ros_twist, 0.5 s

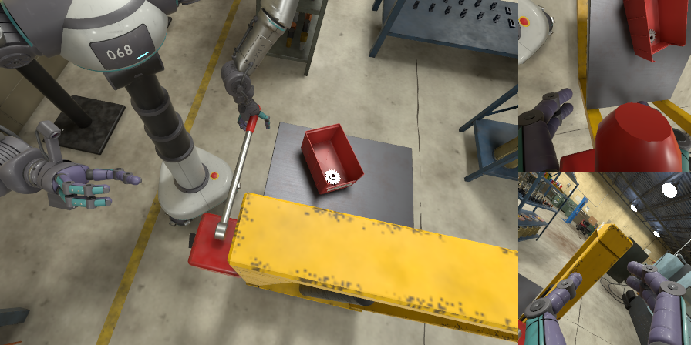R 442 -96 723, 70 71 12, 41 -54 73, 40, tips 0 -26 96, 8 25 96, -8 25 97. L 276 215 399, 25 19 -95, 66 68 31, 56, tips 0 34 96, 8 -33 96, -8 -33 97. Camera 621 -20 1022, -32 24 -92, 54 84 3

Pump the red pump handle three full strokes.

right_twist: {linear: {x: 0.000, y: 0.000, z: 0.000}, angular: {x: 0.00, y: 0.00, z: 0.00}}
right_gripper: {position: 0.040}
right_thumb: {thumb_x: 0.000, thumb_y: 0.000, thumb_z: 0.000}
right_index: {index_x: 0.000, index_y: 0.000, index_z: 0.000}
right_middle: {middle_x: 0.000, middle_y: 0.000, middle_z: 0.000}
left_twist: {linear: {x: 0.012, y: -0.009, z: 0.233}, angular: {x: 0.39, y: 0.39, z: 0.00}}
left_gripper: {position: 0.053}
left_thumb: {thumb_x: 0.000, thumb_y: -0.002, thumb_z: 0.001}
left_index: {index_x: 0.000, index_y: 0.000, index_z: 0.000}
left_middle: {middle_x: 0.000, middle_y: 0.000, middle_z: 0.000}
